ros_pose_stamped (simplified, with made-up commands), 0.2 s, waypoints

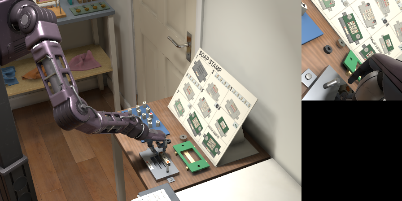R 298 -464 39, 6 -22 -97, 89 -42 15, 10, tips 13 23 104, 13 56 106, 6 36 58, -8 34 51, -18 33 47. Base. Camera -658 -1270 1140, 61 54 -57, 65 -76 -3
pose: {position: {x: 0.2979, y: -0.4637, z: 0.0391}, orientation: {x: 0.843, y: 0.526, z: -0.034, w: 0.109}}
gripper: {position: 0.0098}
thumb: {thumb_x: 0.0127, thumb_y: 0.0234, thumb_z: 0.1041}
index: {index_x: 0.0126, index_y: 0.0558, index_z: 0.1056}
middle: {middle_x: 0.0057, middle_y: 0.0358, middle_z: 0.0581}
ring: {ring_x: -0.0080, ring_y: 0.0339, ring_z: 0.0513}
little: {little_x: -0.0182, little_y: 0.0333, little_z: 0.0469}
base: {forward: 0.0000, left: 0.0000, turn_left: 0.000}

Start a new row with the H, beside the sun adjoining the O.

pose: {position: {x: 0.3055, y: -0.4572, z: 0.0591}, orientation: {x: 0.843, y: 0.526, z: -0.034, w: 0.109}}
gripper: {position: 0.0100}
thumb: {thumb_x: 0.0129, thumb_y: 0.0235, thumb_z: 0.1042}
index: {index_x: 0.0125, index_y: 0.0557, index_z: 0.1055}
middle: {middle_x: 0.0056, middle_y: 0.0357, middle_z: 0.0588}
ring: {ring_x: -0.0080, ring_y: 0.0339, ring_z: 0.0543}
little: {little_x: -0.0181, little_y: 0.0334, little_z: 0.0476}
base: {forward: 0.0000, left: 0.0001, turn_left: 0.000}
